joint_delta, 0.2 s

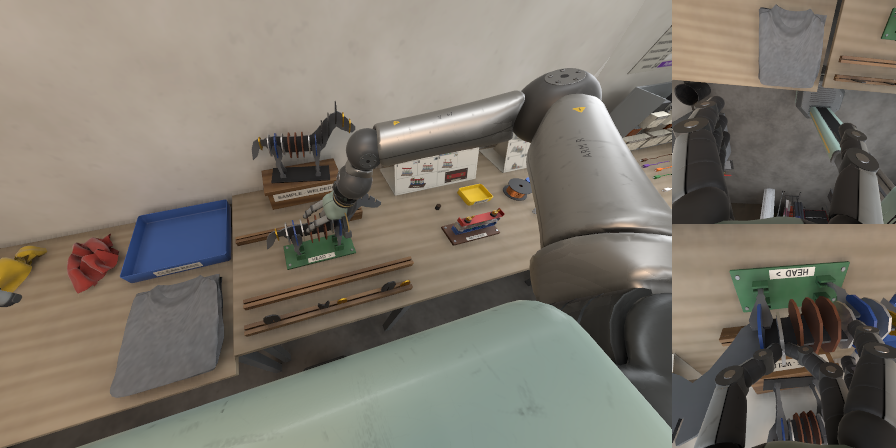R joints 99 38 -112 115 -59 -18 72, 543 -128 202, 34 13 -93, -4 99 12, 0, tips 0 -10 144, 23 78 145, 0 6 146, -23 77 145. L joints 14 135 -4 125 -72 42 -146, 340 446 460, 0 0 -100, 0 -100 0, 126, tips 0 76 145, 23 -74 147, 0 -74 147, -23 -74 147. Torso joints 886. Base. Head -16 53. Camera 125 -19 754, 57 -17 -80, -28 -96 0

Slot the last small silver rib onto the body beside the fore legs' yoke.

R497499499499502497499500t500500500i500501500m500500500r500500500 B500500500 E501500
